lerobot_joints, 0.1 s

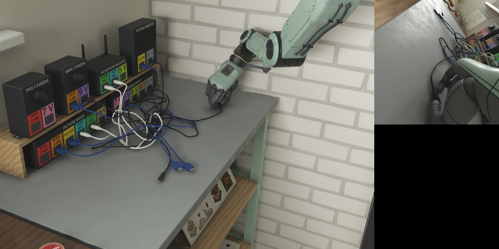R joints 55 41 42 37 -98 -136, 513 -408 1, 27 -7 -96, 24 97 0, 8, tips 23 37 129, 24 76 130, 8 53 78, -13 51 70. Torso joints 693. Base. Camera -47 1004 707, 39 -80 -46, -90 -45 2
{"j1.pos": 55.1, "j2.pos": 40.9, "j3.pos": 42.2, "j4.pos": 37.0, "j5.pos": -97.8, "j6.pos": -136.2, "grip.pos": 7, "thumb_x.pos": 22.6, "thumb_y.pos": 36.6, "thumb_z.pos": 128.8, "index_x.pos": 24.2, "index_y.pos": 75.5, "index_z.pos": 129.9, "middle_x.pos": 7.8, "middle_y.pos": 52.6, "middle_z.pos": 78.4, "ring_x.pos": -13.4, "ring_y.pos": 50.9, "ring_z.pos": 69.6, "t1.pos": 693.4, "forward.pos": 0.0, "left.pos": 0.0, "turn_left.pos": 0.0}

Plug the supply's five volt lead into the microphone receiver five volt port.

{"j1.pos": 55.1, "j2.pos": 40.9, "j3.pos": 42.3, "j4.pos": 37.0, "j5.pos": -97.8, "j6.pos": -136.2, "grip.pos": 9, "thumb_x.pos": 22.6, "thumb_y.pos": 34.9, "thumb_z.pos": 128.9, "index_x.pos": 23.2, "index_y.pos": 77.1, "index_z.pos": 131.0, "middle_x.pos": 7.8, "middle_y.pos": 51.8, "middle_z.pos": 86.5, "ring_x.pos": -13.4, "ring_y.pos": 48.4, "ring_z.pos": 77.4, "t1.pos": 693.4, "forward.pos": -0.1, "left.pos": 0.0, "turn_left.pos": 0.0}
